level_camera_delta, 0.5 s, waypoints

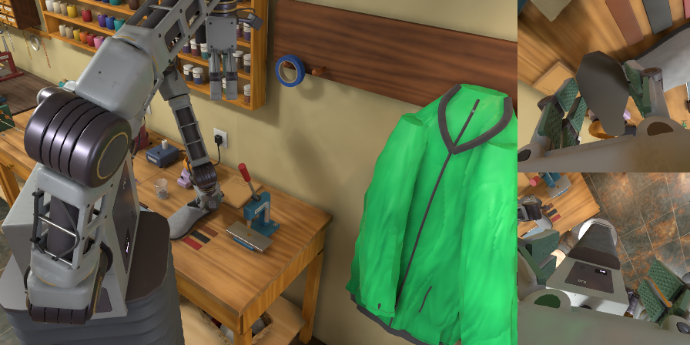R -69 347 808, 0 100 0, 12 0 -99, 112. L -172 1019 1269, -1 88 48, -81 27 -52, 66. Camera 2002, 1 57 82, 100 -2 0

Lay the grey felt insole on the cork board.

R500500500500500500500 L573540608483541520495
